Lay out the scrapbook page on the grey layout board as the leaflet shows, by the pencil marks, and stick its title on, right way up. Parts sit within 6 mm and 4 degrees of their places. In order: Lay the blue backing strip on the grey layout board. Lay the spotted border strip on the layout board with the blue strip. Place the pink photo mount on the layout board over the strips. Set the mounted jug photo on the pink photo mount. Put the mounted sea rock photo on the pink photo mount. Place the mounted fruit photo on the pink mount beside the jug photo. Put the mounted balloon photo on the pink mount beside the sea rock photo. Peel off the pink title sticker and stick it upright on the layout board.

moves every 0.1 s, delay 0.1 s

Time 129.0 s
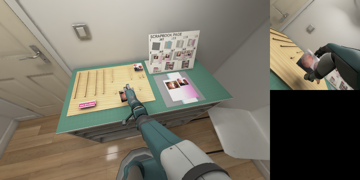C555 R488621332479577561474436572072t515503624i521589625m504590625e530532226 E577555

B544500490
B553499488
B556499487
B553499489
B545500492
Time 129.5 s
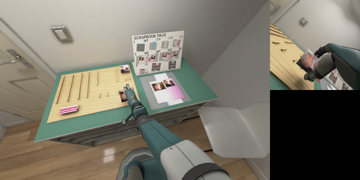C555 R487621332479577560474436572072t515503624i521589625m504590625e528532226 E577555

B532500494
B517500496
B510500497
B517500495
B533500490
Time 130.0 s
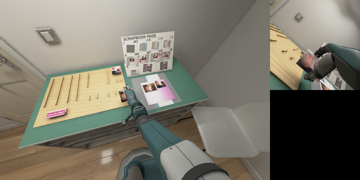C555 R488621332479577561474436572072t515503624i521589625m504590625e530532226 E577555

B547499486
R502500500 B554499484
B556499484
B552499485
B543499487
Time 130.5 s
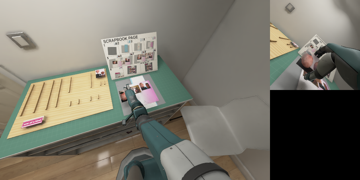C555 R487621332479577560474436572072t515503624i521589625m504590625e528532226 E577555

B529500492
B514500497
hold
hold
hold
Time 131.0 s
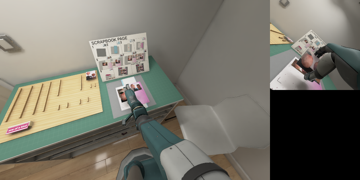C555 R487621332479577560474436572072t515503624i521589625m504590625e529532226 E577555

hold
R499502501493500498500
R498504501487500495500
R499504501484500494500
R499504501484500494500
